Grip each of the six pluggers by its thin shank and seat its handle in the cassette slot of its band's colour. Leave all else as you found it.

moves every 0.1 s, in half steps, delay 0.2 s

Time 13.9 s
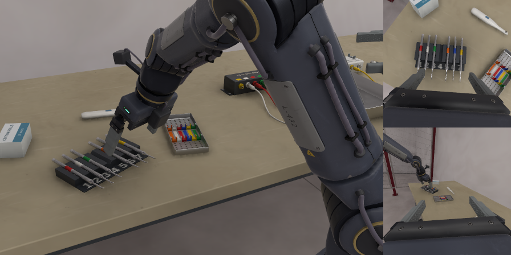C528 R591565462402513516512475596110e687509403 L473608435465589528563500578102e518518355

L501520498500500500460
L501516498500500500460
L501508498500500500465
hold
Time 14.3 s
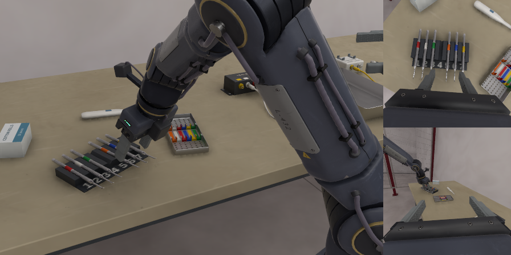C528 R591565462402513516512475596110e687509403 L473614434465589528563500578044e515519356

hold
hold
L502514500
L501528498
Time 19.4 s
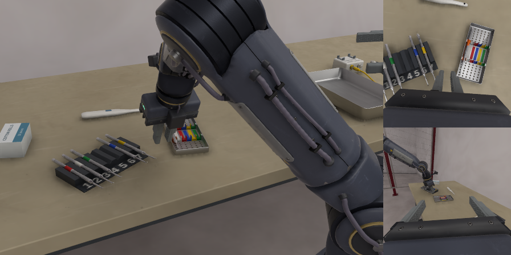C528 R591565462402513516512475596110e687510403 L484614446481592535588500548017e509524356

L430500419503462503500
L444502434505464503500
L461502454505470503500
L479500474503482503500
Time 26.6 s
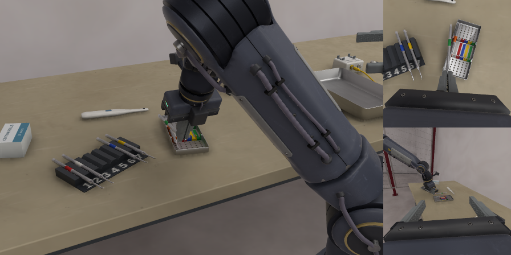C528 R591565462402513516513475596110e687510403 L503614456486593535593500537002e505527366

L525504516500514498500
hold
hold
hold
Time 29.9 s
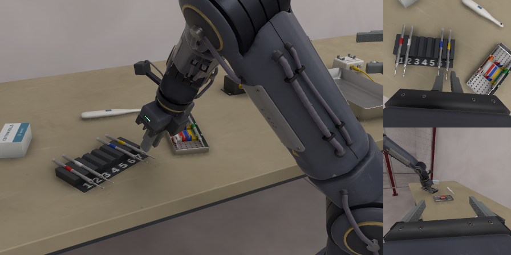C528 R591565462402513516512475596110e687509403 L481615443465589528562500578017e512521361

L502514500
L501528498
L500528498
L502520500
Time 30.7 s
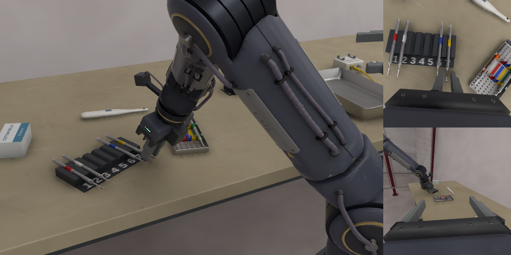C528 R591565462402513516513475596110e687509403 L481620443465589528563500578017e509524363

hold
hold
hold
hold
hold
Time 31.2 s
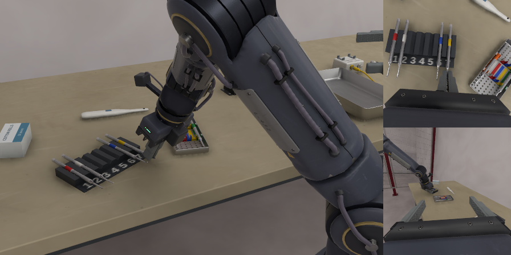C528 R591565462402513516512475596110e687509403 L481621443465589528563500578001e509524363

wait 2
L501486498
L504472499500502500500
L515464509498514500500
L528468520498528499500
L545478530498536499500
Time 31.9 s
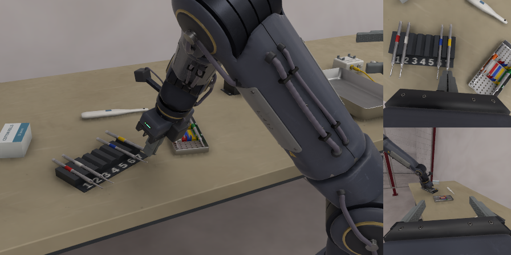C528 R591565462402513516512475596110e687509403 L482617444466589529565500576001e511522361

L557486537498538499500
L566494541497540497500
L567498543497540497500e473524517
L564504541498538499500
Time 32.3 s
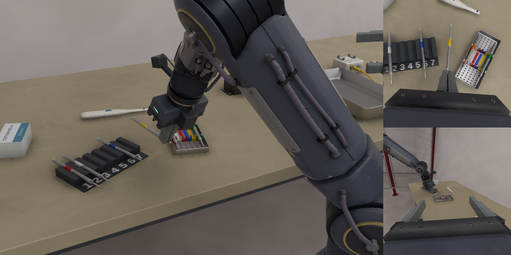C528 R591565462402513516513475596110e687509403 L493614452476591535583501555001e510523362

L559510538498538499500
L554512534498536499500
L536512522498530499500
L521506511498520499500
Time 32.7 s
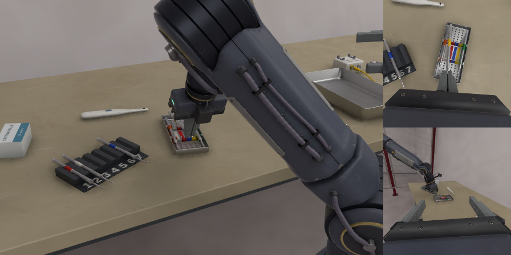C528 R591565462402513516513475596110e687509403 L505616460487592538595500531001e504529367

hold
hold
hold
L501510498
L502520500
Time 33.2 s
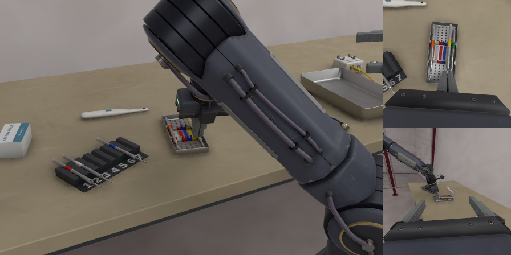C528 R591565462402513516513475596110e687509403 L508617461491592537597500522001e502531369

L502520500
L501514498500500500510
L500506498500500500507
L500502498
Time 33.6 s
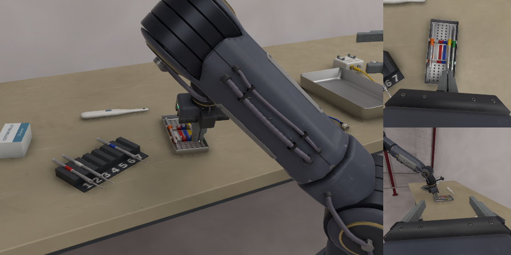C528 R591565462402513516513475596110e687509403 L508620462491592537597500522001e501532370

hold
L501500498
hold
hold
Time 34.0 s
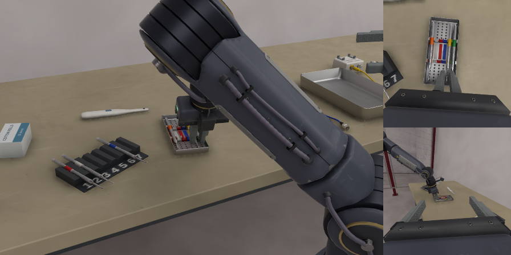C528 R591565462402513516512475596110e687509403 L507621461492592537597500522007e501532370

L502498500
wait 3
L501484498
L499470496502498501510
L484466487502486501500
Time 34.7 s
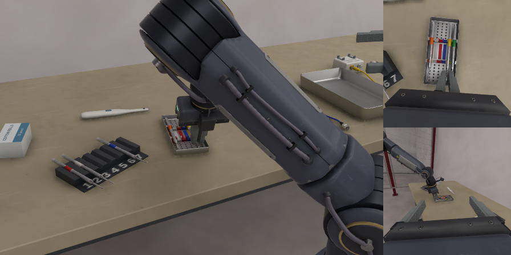C528 R591565462402513516512475596110e687509403 L508619462492592538597500523007e501532370

L469472477502472501500
L449482463502464501500
L434488453503462503500
L424494445503460503500
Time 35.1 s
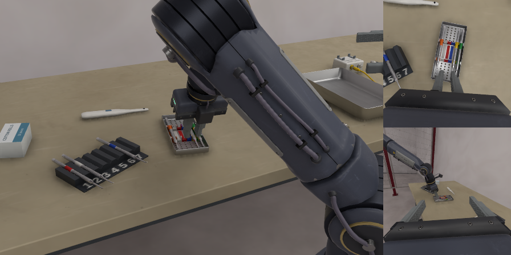C528 R591565462402513516512475596110e687509403 L502615457485592537593500538017e506526365

L426498445505460503500
L428500444504460501500
L430500446502462501500
L444500457503464503500e507494488
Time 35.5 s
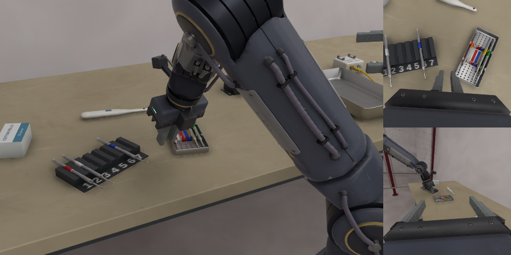C528 R591565462402513516512475596110e687509403 L484614445472590533575500566017e512522359

L461502467503468503500e503498495
L481500482e502498500
L494498493500494500500
hold
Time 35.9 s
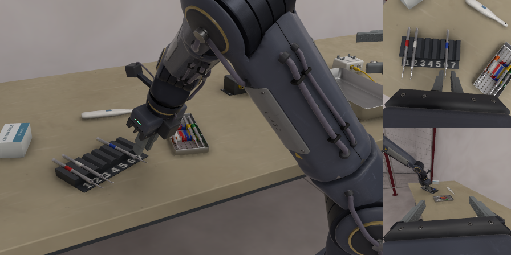C528 R591565462402513516512475596110e687509403 L477615439465589528563500578017e513521358

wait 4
L502500500
hold
hold
hold
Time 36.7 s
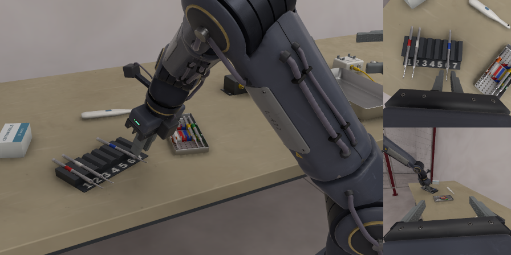C528 R591565462402513516512475596110e687509403 L477615439465589528562500578017e513521358

L502514500
L502528500
L502528500
L501518498
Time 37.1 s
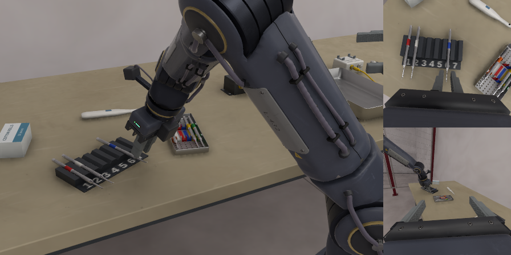C528 R591565462402513516513475596110e687509403 L477618439465590528563500578017e511522359

hold
hold
hold
L502500500500500500484
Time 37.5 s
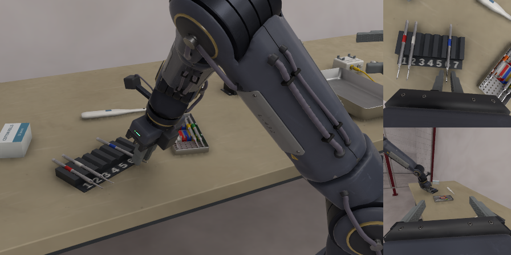C528 R591565462402513516512475596110e687509403 L477620439465589528562500578017e510523360

hold
hold
hold
hold
hold
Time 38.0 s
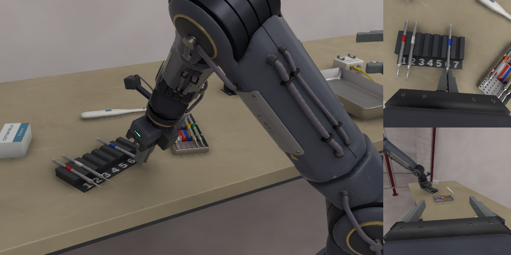C528 R591565462402513516512475596110e687509403 L477621439465590528562500578001e510523360

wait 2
L501486498
L504472499500502502500
L515466509500514500500
L530468521498528499500
L546478536498536499500
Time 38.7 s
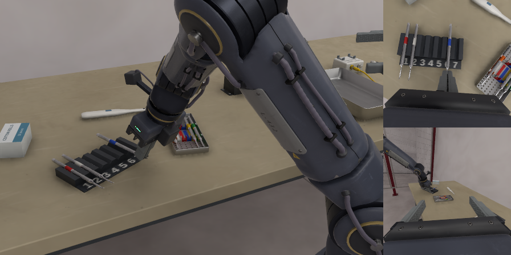C528 R591565462402513516512475596110e687509403 L478617440466589529565500576001e512521359

L561488546498538499500
L569494551496538499500
L569498551496540499500
L571504550497540497500
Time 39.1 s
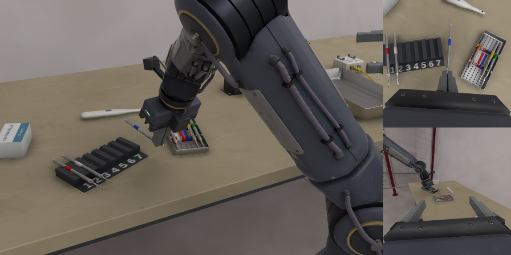C528 R591565462402513516513475596110e687509403 L489614449476591535583501556001e510523360

L566510547497538497500
L553512538498536499500e468534527
L540512529500532498500
L522506513500518498500
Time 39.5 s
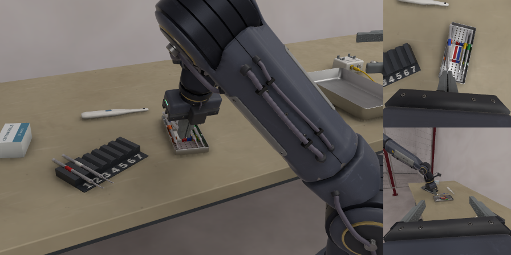C528 R591565462402513516513475596110e687509403 L502616459487592537595501531001e504528366

hold
hold
hold
hold
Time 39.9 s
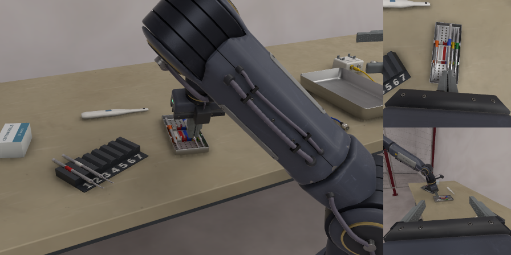C528 R591565462402513516512475596110e687509403 L505617461491592538597500523001e502531368

hold
L501510498
L501520498500502500500
L502522500
L500514500500500500510
L501506498500500500507
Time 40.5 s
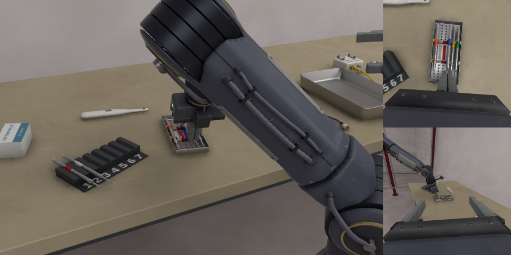C528 R591565462402513516512475596110e687509403 L505620461492592538597500522001e501532369

L501502498
hold
hold
hold
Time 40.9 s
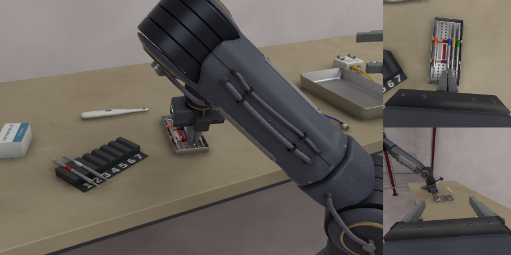C528 R591565462402513516512475596110e687509403 L505621461492592538597500522011e500533369

hold
hold
L501484498
L499470496500498502510
L483466484502488501500
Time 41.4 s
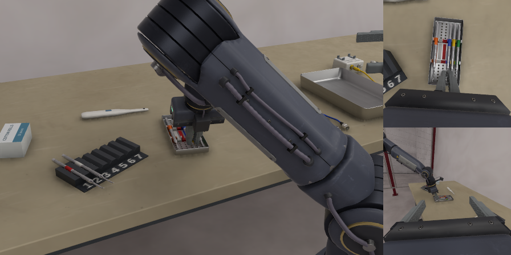C528 R591565462402513516512475596110e687509403 L505619461492592538597500522007e501532369

L464472466502476501500
L442482445502470501500
L428490430502468501500
L418494422502466501500
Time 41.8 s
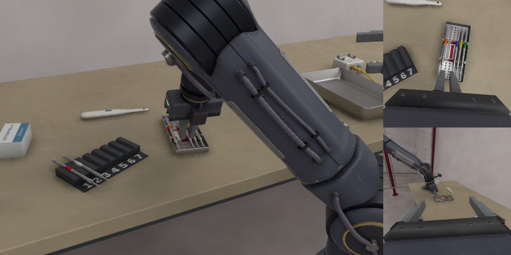C528 R591565462402513516512475596110e687509403 L498615455485592537593500535017e506526362

L418496420502468501500
L418498420503468503500
L420498421503468503500
L420500419502466501500
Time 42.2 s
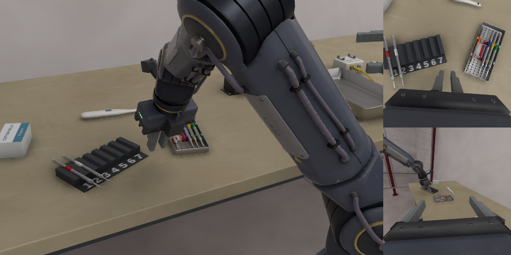C528 R591565462402513516512475596110e687509403 L481614438476591535583500556017e514521353

L422502423502468501500
L437502438502470501500e509496485
L456500456503474503500e504498493
L477500475500484502500
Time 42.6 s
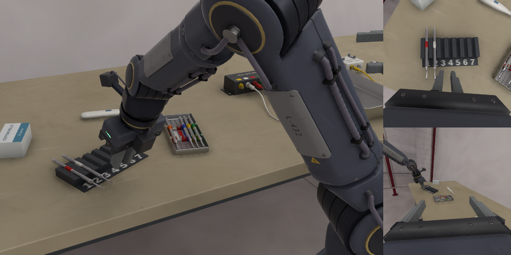C528 R591565462402513516512475596110e687509403 L466615423468590530567500574017e518518349

hold
hold
hold
L502514500
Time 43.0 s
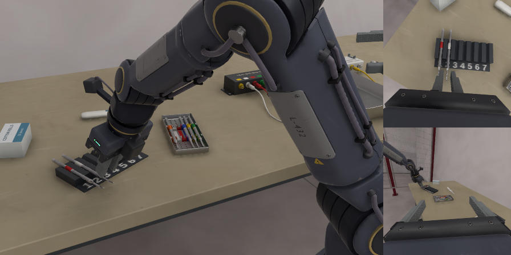C528 R591565462402513516512475596110e687509403 L462615420465589528562500578017e518518349

L502528500
L502530501
L502518500
L501508498
